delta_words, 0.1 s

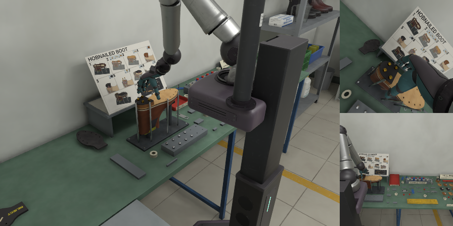R -101 578 1199, -3 100 2, -84 -3 55, 96, tips 16 -10 124, 21 102 125, 4 101 126, -13 95 124, -28 89 109. Base. Camera 846, 0 49 87, 100 0 0

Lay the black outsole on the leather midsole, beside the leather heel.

R right 0t500498499i500504499m500505499r500512498l500514495
